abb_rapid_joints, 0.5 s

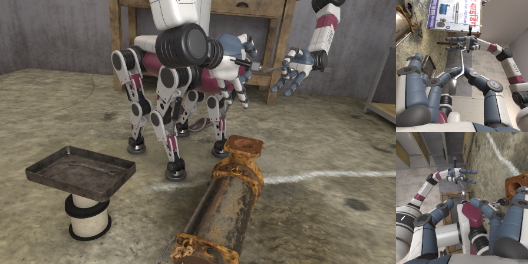R joints 117 54 26 81 30 -72 15, 510 -266 565, 0 98 -19, 1 -19 -98, 31, tips 0 -25 145, 23 99 132, 0 24 147, -23 102 129. L joints 85 31 71 83 25 -42 18, 510 -59 543, 0 -100 -1, 0 -1 100, 0, tips 0 10 143, 23 -79 145, 0 -6 145, -23 -78 145. Torso joints 9. Camera 851 -818 660, -61 68 -41, 72 69 7
T_ROB_R: MoveAbsJ [116.9,53.6,25.8,80.7,29.7,-72.2,14.8], vmax, fine, tool0;
T_ROB_R: g_MoveTo 30.8;
T_ROB_R: Set_thumb [0.0,-25.0,144.8];
T_ROB_R: Set_index [23.0,99.0,132.5];
T_ROB_R: Set_middle [0.0,23.5,146.8];
T_ROB_R: Set_ring [-23.0,102.3,129.2];
T_ROB_L: MoveAbsJ [85.5,30.5,70.6,82.9,25.2,-41.6,17.6], vmax, fine, tool0;
T_ROB_L: g_MoveTo 0.0;
T_ROB_L: Set_thumb [0.0,10.3,143.1];
T_ROB_L: Set_index [23.0,-79.5,144.8];
T_ROB_L: Set_middle [0.0,-6.0,145.1];
T_ROB_L: Set_ring [-23.0,-78.0,145.3];
Set_torso [9.3];

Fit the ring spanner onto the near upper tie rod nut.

T_ROB_R: MoveAbsJ [113.0,50.9,28.8,81.2,32.6,-70.4,12.1], vmax, fine, tool0;
T_ROB_R: g_MoveTo 28.0;
T_ROB_R: Set_thumb [0.0,-23.9,144.8];
T_ROB_R: Set_index [23.0,102.3,129.1];
T_ROB_R: Set_middle [0.0,22.6,146.8];
T_ROB_R: Set_ring [-23.0,102.0,129.4];
T_ROB_L: MoveAbsJ [85.4,30.5,70.6,82.8,25.2,-41.7,17.6], vmax, fine, tool0;
T_ROB_L: Set_thumb [0.0,-17.7,126.3];
T_ROB_L: Set_index [23.0,-79.2,145.0];
T_ROB_L: Set_middle [0.0,34.4,114.4];
T_ROB_L: Set_ring [-23.0,-77.9,145.3];
